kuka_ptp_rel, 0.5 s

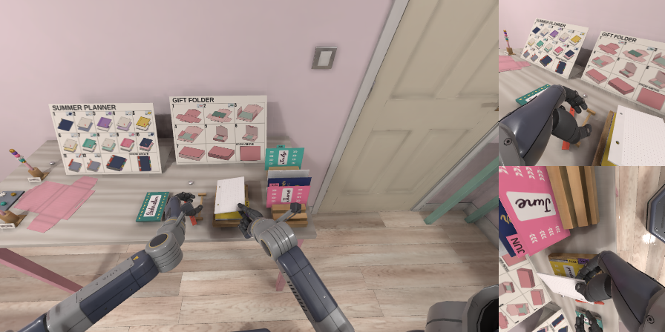R joints -46 0 19 105 -3 -56 167, 501 -13 86, 82 56 -11, 4 -24 -97, 0, tips 14 40 124, 22 54 125, 4 53 124, -10 43 56, -22 42 51. L joints 69 42 -116 104 -25 -54 134, 533 147 83, 60 -48 -65, -70 -70 -13, 29, tips 15 -25 124, 24 -69 125, 6 -69 125, -10 -40 66, -21 -39 59. Torso joints 601. Base. Camera 114 -6 665, 71 -6 -70, -8 -100 0

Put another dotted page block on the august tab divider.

R: PTP_REL {A1 -0.32, A2 0.90, A3 -0.55, A4 -1.84, A5 -2.41, A6 -1.35, A7 0.38}
R: SET_thumb({thumb_x -1.4, thumb_y -0.3, thumb_z 0.2})
